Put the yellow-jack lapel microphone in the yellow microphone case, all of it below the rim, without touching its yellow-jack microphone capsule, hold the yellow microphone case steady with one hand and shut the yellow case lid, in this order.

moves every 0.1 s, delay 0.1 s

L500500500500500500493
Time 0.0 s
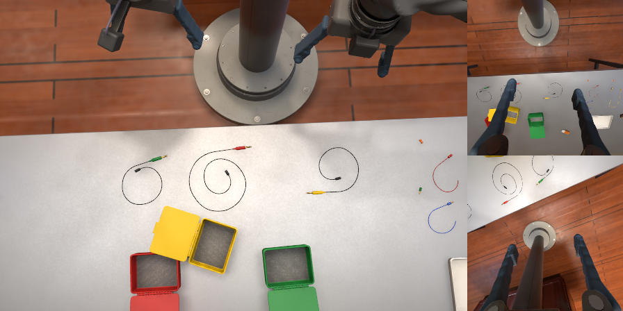C582 R468671327500600500402500518124e395608367 L545666312500600500598500483124e627619310

L500505495500495500500
L501512488500488500485
L501519481500481500500
L501522478500478500478
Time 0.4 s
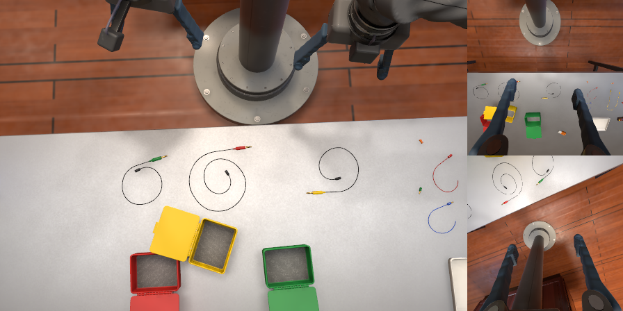C582 R468671327500600500402500518124e395608367 L545670309500600500600500494110e627621310

L501523477500477500500
L501523477500477500493
L501523477499477500500
L501523478499477500493
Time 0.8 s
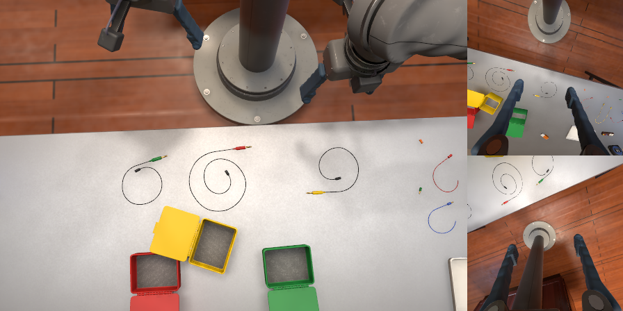C582 R468671327500600500402500518124e395608367 L546677302500600501598500518095e627625310

L501523478499477500500
L501523478500477500492
L501523477499477500500
L501522477499477500493
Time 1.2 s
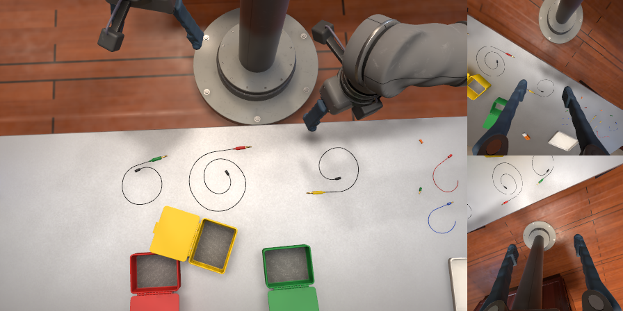C582 R468671327500600500402500518124e395608367 L546686293500600501588499548080e627632309

L501523477499477500500
L501523477500477500492
L501523477500477500500
L501522478499477500493
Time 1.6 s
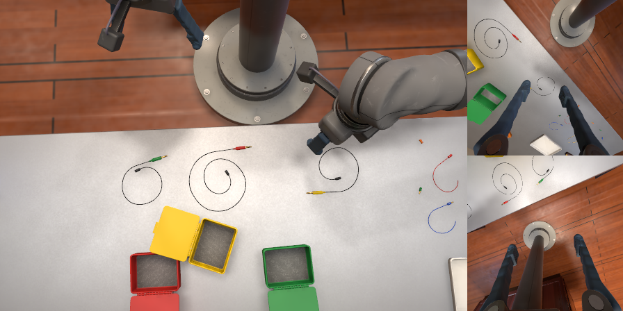C582 R468671327500600500402500518124e395608367 L546694285500600501571499571066e626637308

L501522477499477500500
L501522477499477500492
L501523477499477500500
L501523478499477500493e495519499
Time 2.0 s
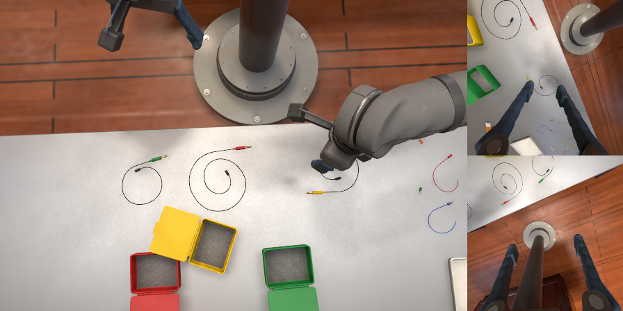C582 R468671327500600500402500518124e395608367 L546701277500600501549499587051e624641308

L501524477499477500500
L502526475500477500492
L502528474499477500500
L501530476499477500495
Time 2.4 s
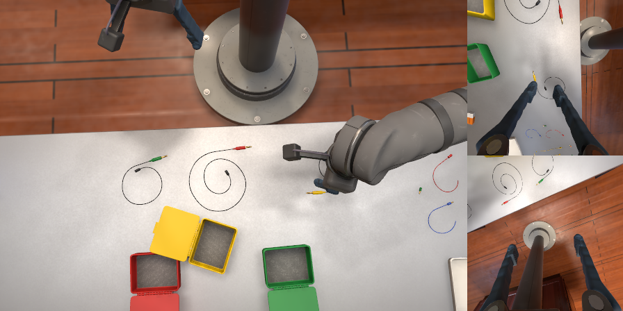C582 R468671327500600500402500518124e395608367 L547710269500600501522499597036e621648307

L501530480499479500500
L501528485499481501500
L500529490499487501500
L500533495499493500500
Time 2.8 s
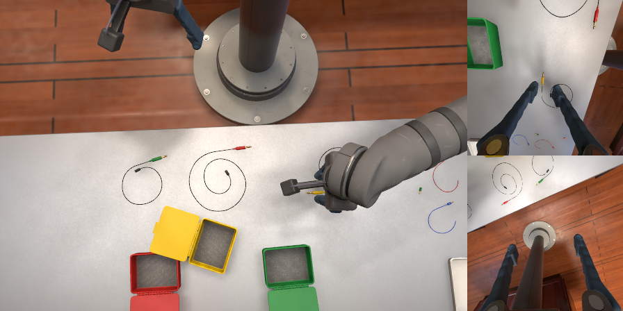C582 R468671327500600500402500518124e395608367 L547720263500600501499499600032e618654307

L500529498
L500518499
hold
hold
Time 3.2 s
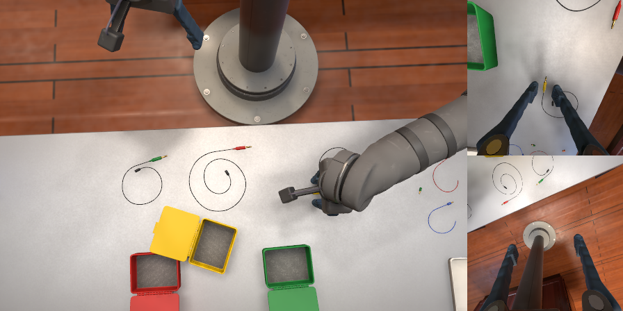C582 R468671327500600500402500518124e395608367 L547728262500600500497500600032e617658307

hold
L500500500500500500494
L499502500500498500500
L498504499500497500489
L498506499
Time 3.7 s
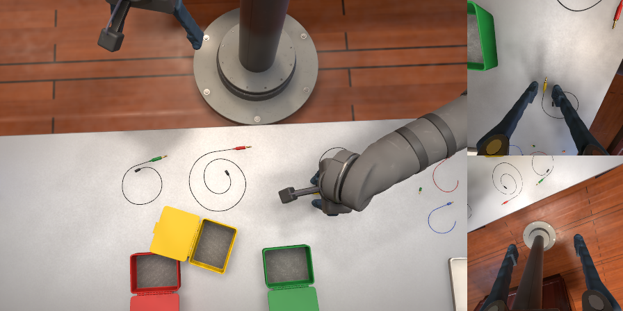C582 R468671327500600500402500518124e395608367 L547729262500600500495500600030e617658307

L499506500500499500488
L500507500
L500507500
L500507500
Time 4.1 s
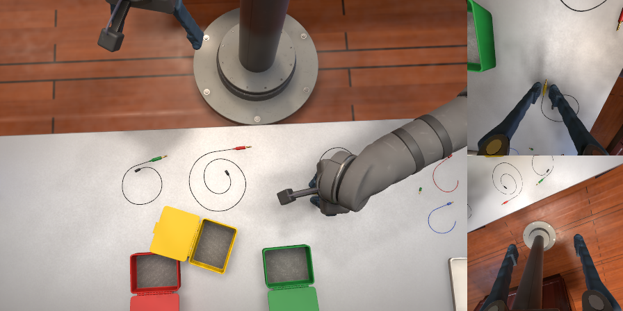C582 R468671327500600500402500518124e395608367 L547731262500600500495500600018e616659307

L500506500
L500507500
L500507500
L500507500
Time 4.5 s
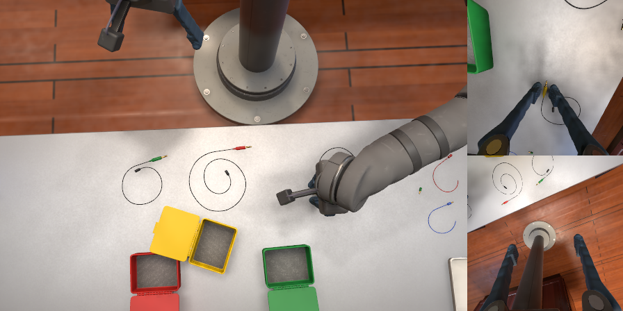C582 R468671327500600500402500518124e395608367 L546733262500600500495500600017e616660308

L500500500
hold
hold
hold
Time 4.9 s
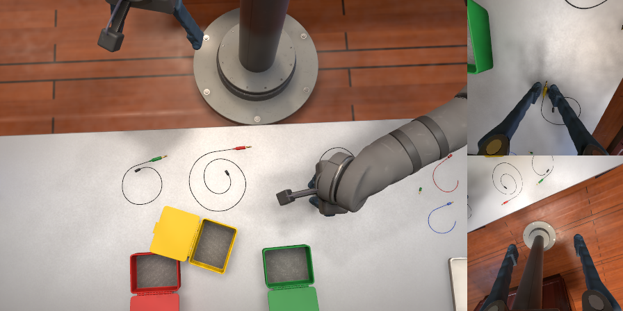C582 R468671327500600500402500518124e395608367 L546733262500600500495500600018e616660307

hold
hold
L500504500
L500507500500500500482
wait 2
L500507500
hold
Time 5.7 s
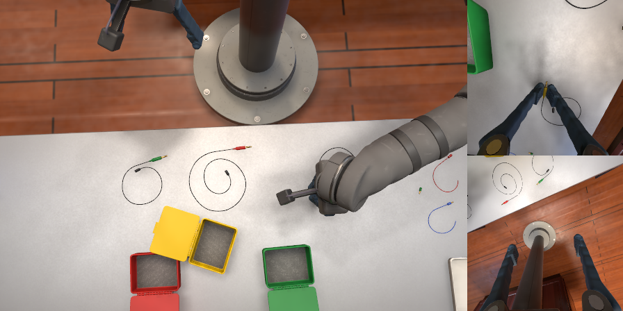C582 R468671327500600500402500518124e395608367 L546733262500600500495500600005e616660308

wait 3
L500484500
L501463501
L502442503499501501500
L504435508499502501500
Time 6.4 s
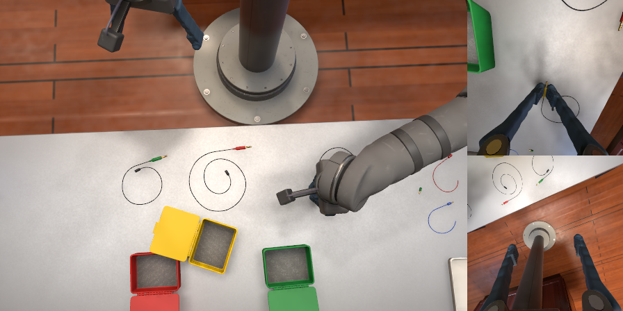C582 R468671327500600500402500518124e395608367 L547726262500600499495501600005e618655307

L505434510498503501500
L505435511497504501500
L505435512497505501500
L505435512497506501500e512470503
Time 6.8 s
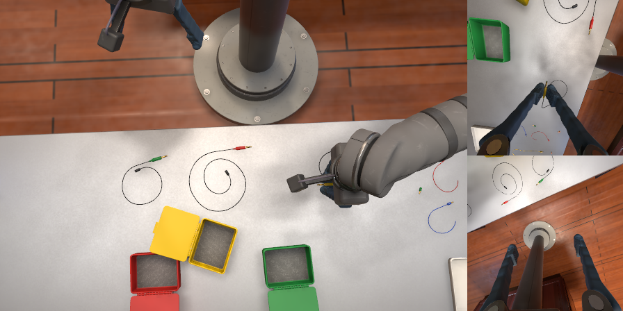C582 R468671327500600500402500518124e395608367 L548703266498600496498504600005e624644308

L506435511497506501500
L505435511496506501500
L505435510496505501500
L503436509496505501500
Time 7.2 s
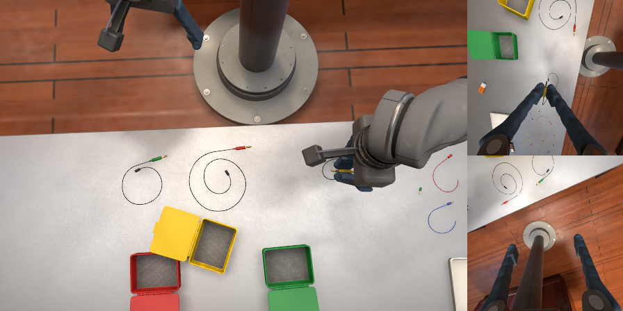C582 R468671327500600500402500518124e395608367 L550683269496600492505508600005e627636309

L499438504496505501500
L493442500496506502500
L484447494496506502500
L477452491496506502500
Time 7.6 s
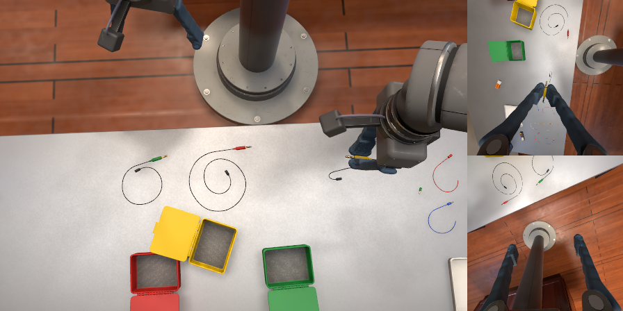C582 R468671327500600500402500518124e395608367 L549659271493599486512515598005e626622309

L473455489496505501500
L471458488495505501500e471477490
L466469485495505501500
L459482482495505502500
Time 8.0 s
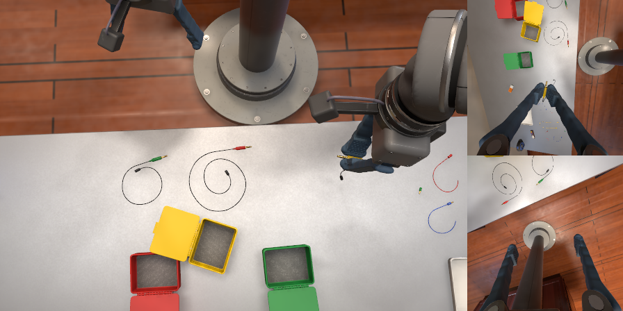C582 R468671327500600500402500518124e395608367 L541645268491598483517519597005e619614307

L452494478495506502500
L447498476495506502500
L445500475495506502500
L443500474495505502500
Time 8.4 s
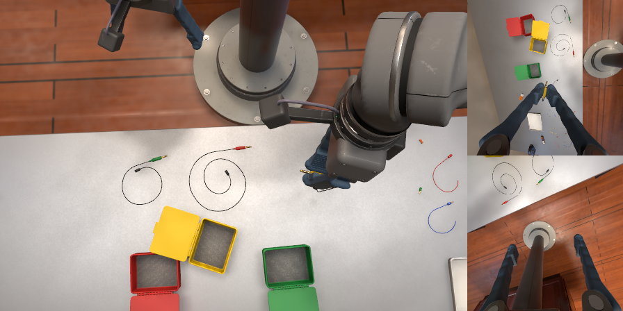C582 R468671327500600500402500518124e395608367 L524641260488597478524524594005e600611301

L444501474495504502500
L445500475496503502500
L450500477
L457501480498501501500
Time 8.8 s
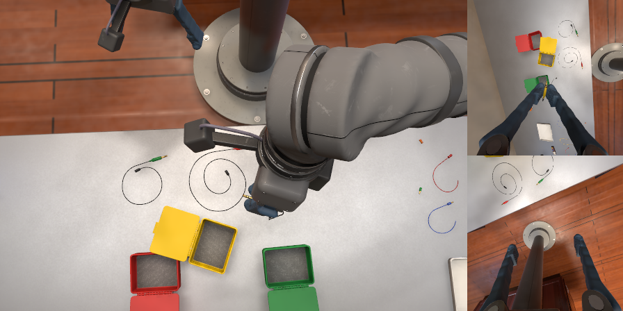C582 R468671327500600500402500518124e395608367 L507641252486596475528528592005e587610299

L464504482e460504500
L469507484
L471510486
L473510487
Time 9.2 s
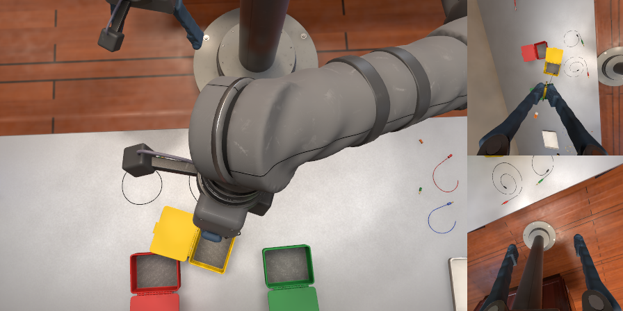C582 R468671327500600500402500518124e395608367 L492642245485595474528529591005e568611299

L481507491
hold
hold
hold
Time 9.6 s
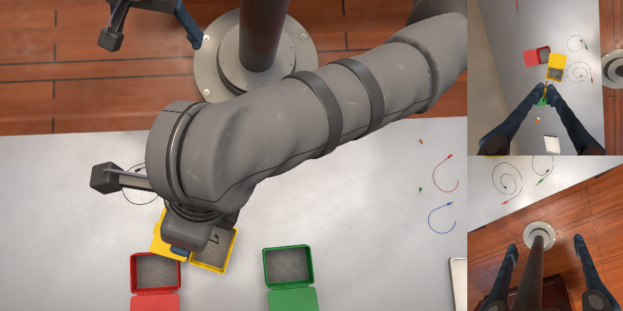C582 R468671327500600500402500518124e395608367 L485644242485595474528530591005e562611300

hold
hold
hold
hold
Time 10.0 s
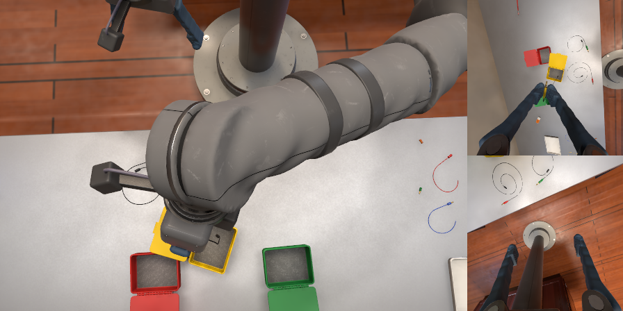C582 R468671327500600500402500518124e395608367 L485644242484595474528530591005e563611300

hold
hold
hold
hold
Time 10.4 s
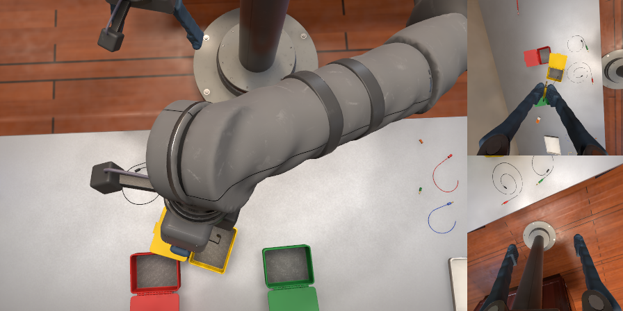C582 R468671327500600500402500518124e395608367 L486644242484595474528530591005e563611300

hold
L500514500
L500528498
L502540495
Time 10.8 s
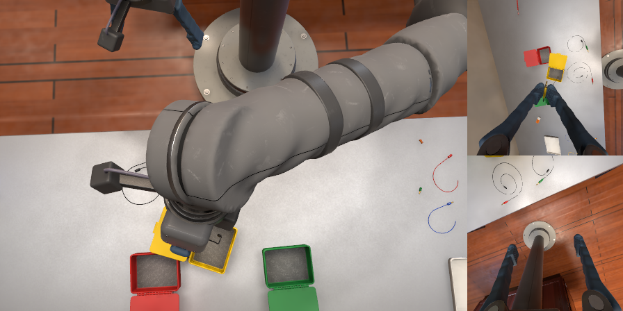C582 R468671327500600500402500518124e395608367 L485646242485595474528530591005e564614299

L504541490500501500500
L506539484499503500500
L504537478499504499500
L487536479499506499500
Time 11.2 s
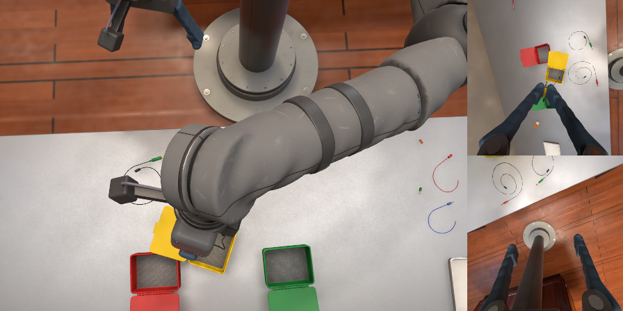C582 R468671327500600500402500518124e395608367 L487660238484595474530530591005e566622297

L468535484499506498500
L453533489498507498500
L449532493497507498500
L455532502497507498500
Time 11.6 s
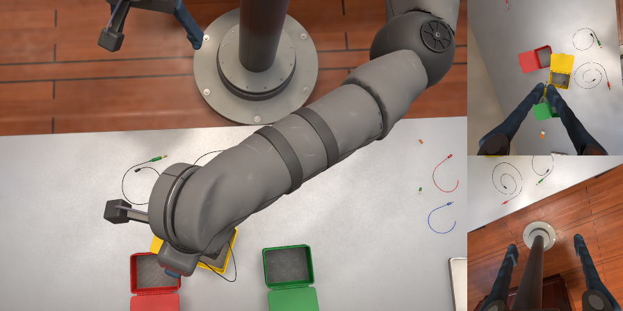C582 R468671327500600500402500518124e395608367 L479671233484596475536529588005e554625300

L466533514497507498500
L482534528498507498500e511527494
L496534540498507499500e535531486
L506536549499507499500e544532485
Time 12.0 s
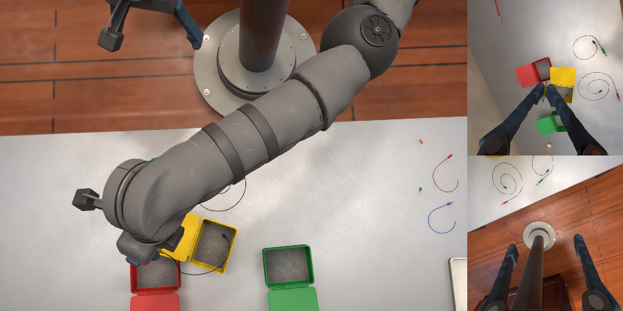C582 R468671327500600500402500518124e395608367 L466684238485595473546531583005e547634302

L509536552500507499500e540528489
L509536553500507498500
L510536552501507498500e528515495
L517533546500506498500
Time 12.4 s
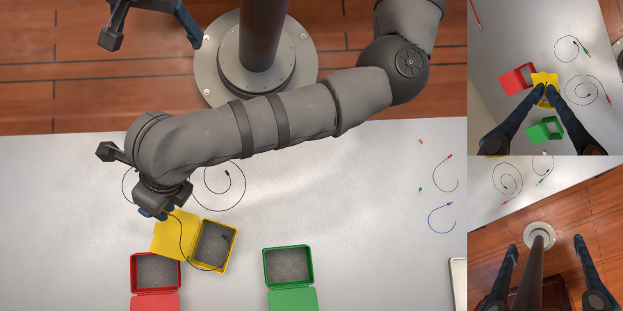C582 R468671327500600500402500518124e395608367 L469697256484595472553532579005e560643298

L527528537501506498500
L541522524500506498500
L552517513501507497500
L559514506500507497500
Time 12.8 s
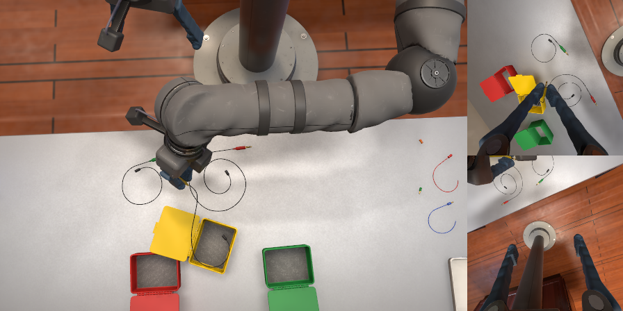C582 R468671327500600500402500518124e395608367 L479706268483595472559532574005e575646297

L561512502500507497500
L557511499500506498500
L547511494500506498500
L524510482500506498500e518505504
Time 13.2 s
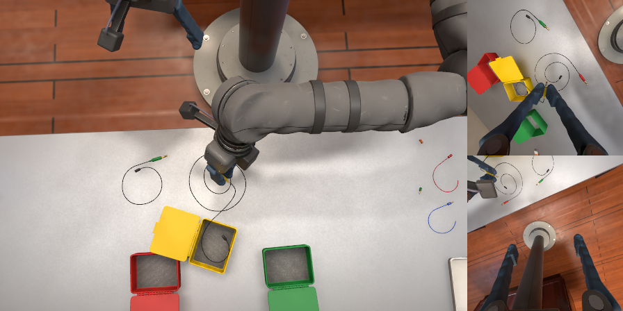C582 R468671327500600500402500518124e395608367 L499710269483595473566531569005e594647298

L500510469499506497500
L479509458499506497500
L470509452498506498500
L470509447498505499500
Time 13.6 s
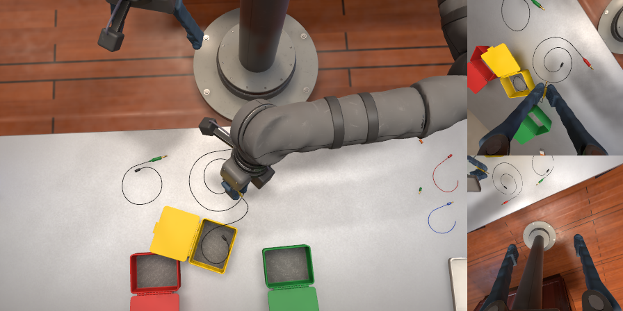C582 R468671327500600500402500518124e395608367 L499714258485595474572529564005e587648297

L474510444498504500500
L479511444
L483513447498502500500
L489518460
